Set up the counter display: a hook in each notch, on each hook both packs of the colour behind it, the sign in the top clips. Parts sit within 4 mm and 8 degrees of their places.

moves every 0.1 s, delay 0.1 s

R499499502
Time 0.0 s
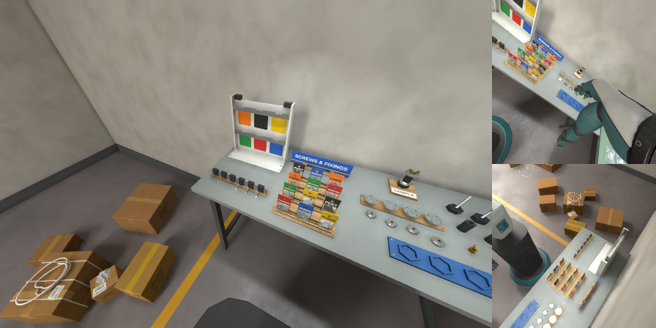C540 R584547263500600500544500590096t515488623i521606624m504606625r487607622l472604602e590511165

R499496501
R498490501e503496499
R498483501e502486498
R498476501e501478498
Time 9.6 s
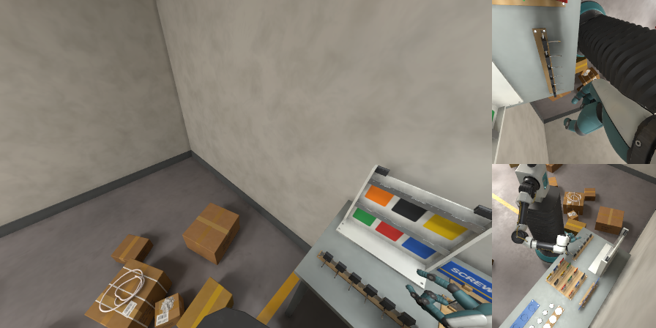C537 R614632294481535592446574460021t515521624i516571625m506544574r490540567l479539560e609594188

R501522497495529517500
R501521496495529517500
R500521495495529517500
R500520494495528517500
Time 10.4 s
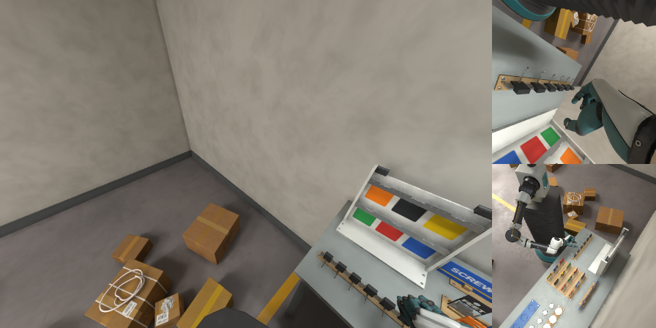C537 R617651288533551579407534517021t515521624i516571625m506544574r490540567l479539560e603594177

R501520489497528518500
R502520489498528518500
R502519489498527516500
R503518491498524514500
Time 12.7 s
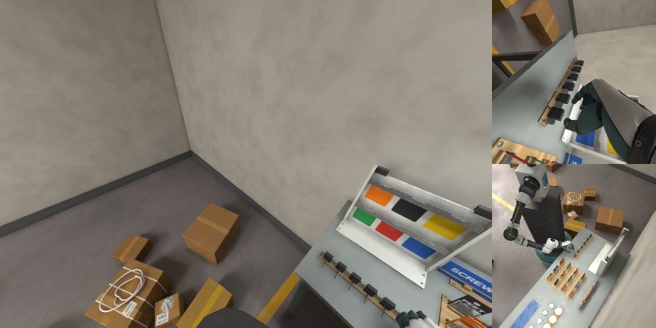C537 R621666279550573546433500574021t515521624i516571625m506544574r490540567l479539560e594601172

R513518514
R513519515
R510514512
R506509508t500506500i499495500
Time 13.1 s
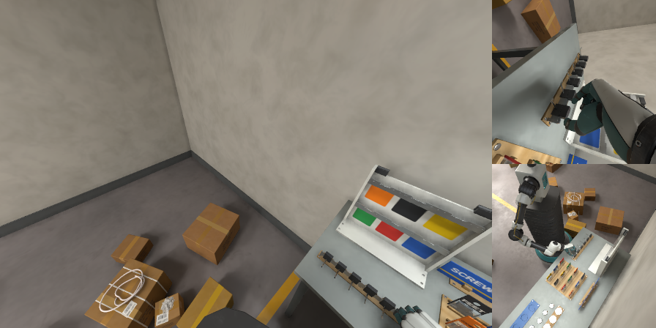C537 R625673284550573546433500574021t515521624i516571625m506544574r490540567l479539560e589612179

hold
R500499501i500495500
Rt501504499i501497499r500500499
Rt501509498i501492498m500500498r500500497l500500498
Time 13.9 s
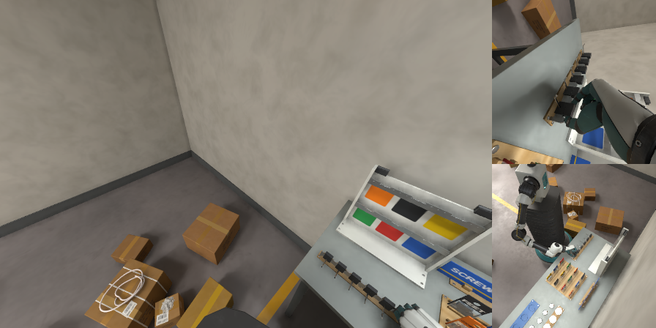C537 R627676286550573546433500574014t515526624i515567625m506544571r490540563l479539557e588615182

Rm500500497r500500497l500500498
R499494501m500500497r500500497l500500498
R499485501
R501476503t500507499m500500497r500501498l500501498
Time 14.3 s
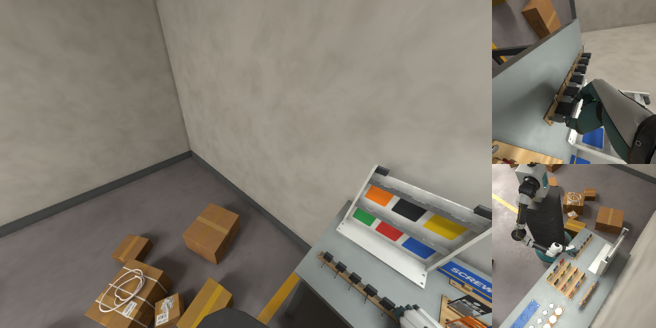C537 R627675286550573546433500574014t515526624i516567625m506544567r490540559l479540554e589613181

R504469507
R511468516
R521472527m500501498r499501499l500501499
R528477535
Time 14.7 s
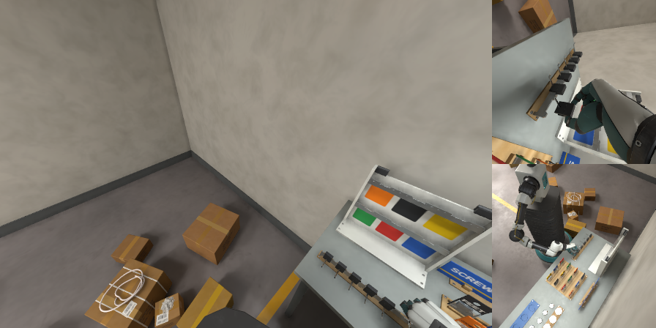C537 R629664289550573546433500574014t515526624i516567625m506544565r490541558l479541552e595607181

R531479538
R531479540r500501499
R531479539t501509498
R531478539t501510497i501491498r500501499
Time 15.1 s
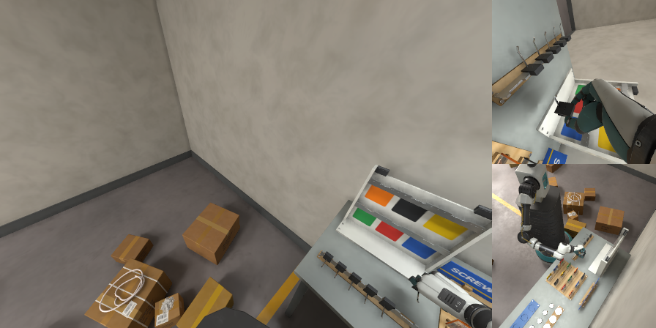C537 R642656303550573546433500574015t515526624i516567625m506545563r490542557l478541552e599612197

R531479538t501512497i501489498r500501499
R531479538t501513497i501487497
R530479537t501514496i502485496
R527480534t501516496i502484495
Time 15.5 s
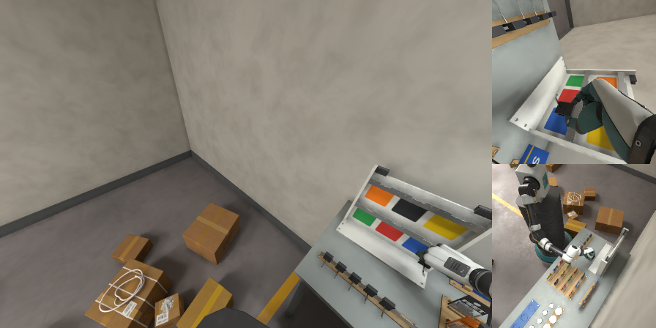C537 R657647321550573546432500574014t515527624i515567625m506545563r490543556l478541551e603611225

R523482529i503484495
R517486521m500500499
R511489514
R506493507t501514496i502487496l500500499
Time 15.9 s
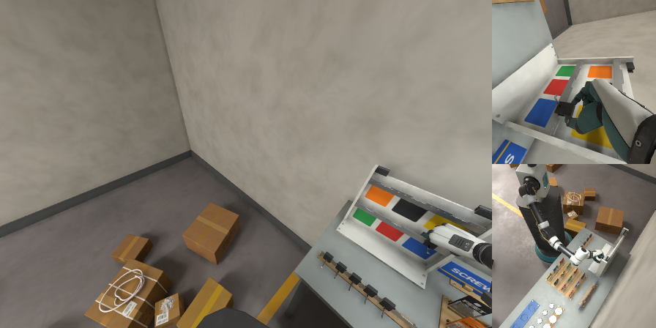C537 R666642331550573546432500574014t515527624i516566625m506545563r490543556l478541551e605604238

R502495503t500508498i500492498
Rt500507499i500494499
Rm500500501
Rl500500501
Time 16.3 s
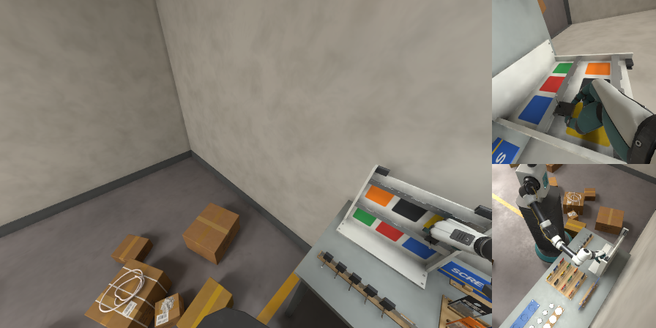C537 R668640333550573546433500574014t515526624i515567625m506545562r490543556l478541551e606602242

hold
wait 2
Rt500506498m500500501r500500501
R498497497l501500501
Rt500505499
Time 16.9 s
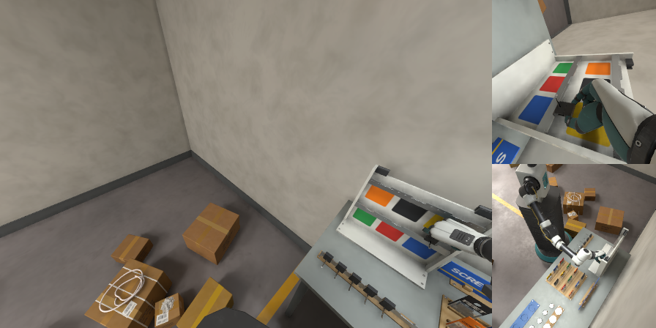C537 R668640333550573546433500574014t515526624i515567625m506545564r490543557l478541552e606602241

Rt500506499
R498497499
Rt501508498i501492498
hold
R498498500l500500499
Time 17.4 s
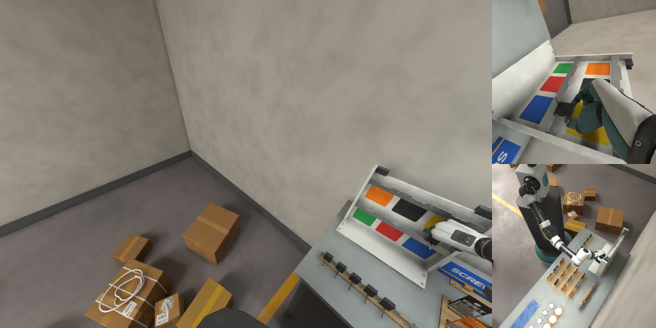C537 R668640332550573546433500574014t515526624i515567625m506545564r490543557l478541552e606602241

R499503501
R500507501501500499500
R500510501
R499511500
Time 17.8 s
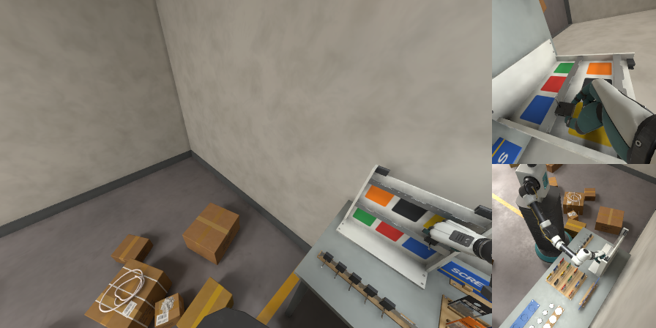C537 R668642333551573546433500574014t515526624i515567625m506545564r490543557l478541551e606602242

R498509500
R498506499
R498502499
hold
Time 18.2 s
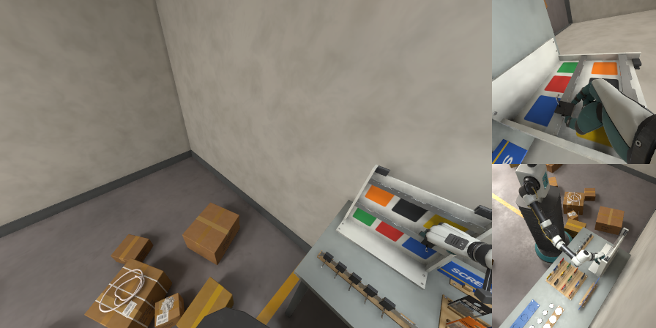C537 R668647333551572547433500574014t515526624i515567625m506545564r490543557l478541551e605602243

hold
Rt500506499i501494499
R498497499t500502500i500498500
Rt500499500i500501500
Rt500497500i500503500
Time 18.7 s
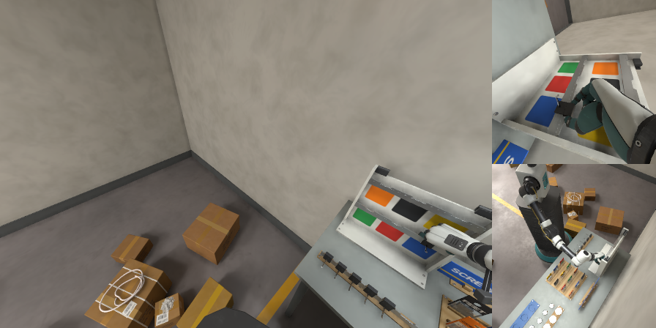C537 R668647333551572547433500574015t515526624i515567625m506545564r490543557l478541551e605603243

Rt500497500i500503500
hold
Ri500502500m500499503r500499502l500499502
Rm500500506r500498504l500499503
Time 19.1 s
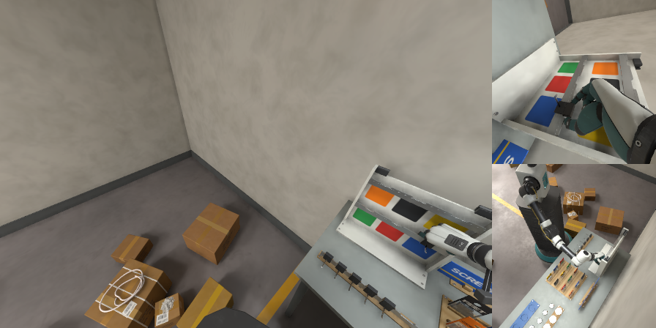C537 R668647333551572547433500574020t515523624i515570626m506545564r490543557l478541551e605603243

Rm500500506r500500504l501497504
Rm500500506r500500504l501499505
Rm500499504r500500503
R496494497m500499503l500501503
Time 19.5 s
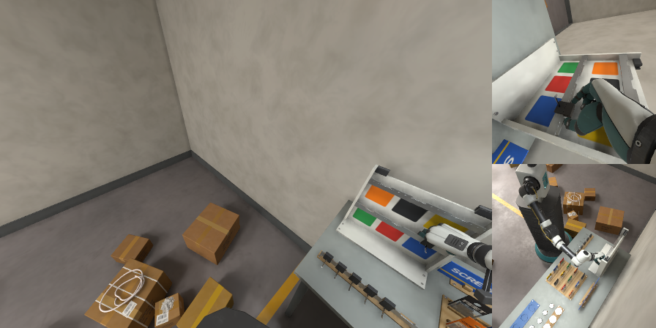C537 R668647333551572547433500574020t515522624i515572626m506544572r490542563l479539557e605603243

R491488493m500500502r500500502l500500502
R486485488r500500502
R481487484
R475495480r500499501
